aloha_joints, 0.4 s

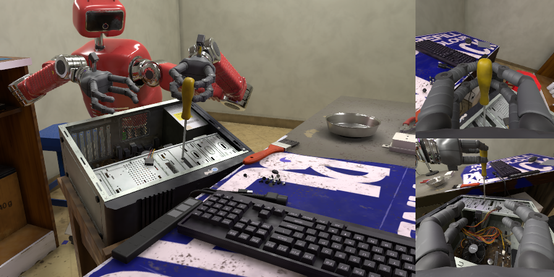R joints 108 -18 -66 67 67 -39 103, 584 411 867, 22 93 -31, 96 -27 -13, 70, tips 18 -43 146, 18 43 147, -18 43 147, -18 -43 147. L joints 27 78 29 101 -122 51 -60, 654 652 924, 94 24 -24, 28 -95 14, 19, tips 19 17 145, 18 -18 145, -18 -17 146, -18 17 145. Torso joints 99. Camera 1417 1043 1104, -86 -39 -33, -41 91 -2
[0.476, 1.368, 0.513, 1.756, -2.138, 0.890, -1.046, 0.15, 0.019, 0.017, 0.145, 0.018, -0.018, 0.145, -0.018, -0.017, 0.146, -0.018, 0.017, 0.145, 1.880, -0.312, -1.155, 1.173, 1.175, -0.685, 1.805, 0.56, 0.018, -0.043, 0.146, 0.018, 0.043, 0.147, -0.018, 0.043, 0.147, -0.018, -0.043, 0.147, 0.099]

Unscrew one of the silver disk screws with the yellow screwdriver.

[0.644, 1.246, 0.511, 1.537, -1.593, 0.903, -1.684, 0.04, 0.018, -0.009, 0.132, 0.020, 0.019, 0.123, -0.016, 0.020, 0.124, -0.016, -0.020, 0.123, 1.879, -0.311, -1.155, 1.177, 1.173, -0.685, 1.807, 0.56, 0.018, -0.044, 0.147, 0.018, 0.043, 0.147, -0.018, 0.043, 0.147, -0.018, -0.043, 0.147, 0.099]
